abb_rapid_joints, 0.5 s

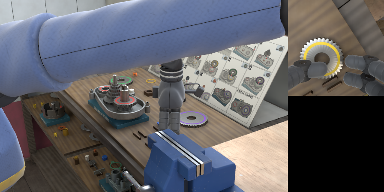R joints 128 65 -128 139 -77 7 -50, 497 -369 46, 0 0 -100, -87 -49 0, 26, tips 0 -25 159, 15 23 160, -15 23 160. Torso joints 550. Base. Camera -298 -922 597, 71 58 -40, 62 -78 -2
MoveAbsJ [127.6,64.8,-128.0,139.2,-76.8,7.2,-49.6], vmax, fine, tool0;
g_MoveTo 25.5;
Set_thumb [0.0,-24.9,158.6];
Set_index [15.2,22.9,160.1];
Set_middle [-15.2,23.3,160.1];
Set_torso [549.9];
Set_base [0.0,0.0,0.0];

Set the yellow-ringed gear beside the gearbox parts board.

MoveAbsJ [124.3,65.0,-128.7,138.7,-75.4,3.7,-50.1], vmax, fine, tool0;
g_MoveTo 25.8;
Set_thumb [0.0,-24.8,158.1];
Set_index [15.2,23.5,160.3];
Set_middle [-15.2,23.8,160.3];
